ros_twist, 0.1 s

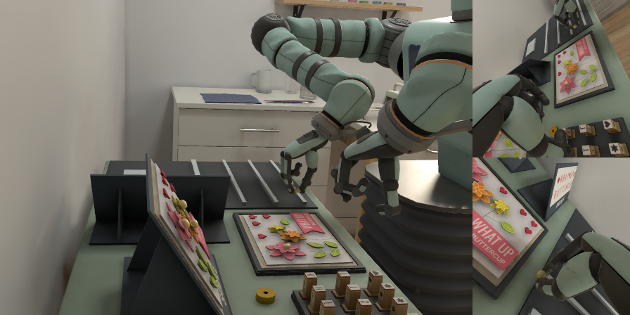R 383 26 849, 0 -1 -100, 100 0 0, 2, tips 13 28 104, 13 47 106, 6 37 57. L 398 361 934, 0 0 -100, -47 88 0, 25, tips 13 -13 91, 13 -65 92, 6 -36 63. Base. Camera 658 920 1152, -17 -95 -26, -99 16 5

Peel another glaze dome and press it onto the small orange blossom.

right_twist: {linear: {x: 0.067, y: 0.222, z: 0.000}, angular: {x: 0.00, y: 0.00, z: 0.00}}
right_gripper: {position: 0.000}
right_thumb: {thumb_x: 0.004, thumb_y: 0.011, thumb_z: -0.002}
right_index: {index_x: 0.006, index_y: -0.014, index_z: -0.007}
right_middle: {middle_x: 0.000, middle_y: 0.001, middle_z: -0.013}
left_twist: {linear: {x: 0.000, y: 0.000, z: 0.000}, angular: {x: 0.00, y: 0.00, z: 0.00}}
left_gripper: {position: 0.026}
left_thumb: {thumb_x: 0.000, thumb_y: 0.000, thumb_z: 0.000}
left_index: {index_x: 0.000, index_y: 0.000, index_z: 0.000}
left_middle: {middle_x: 0.000, middle_y: 0.000, middle_z: 0.000}
cmd_vel: {linear: {x: 0.000, y: 0.000}, angular: {z: 0.00}}
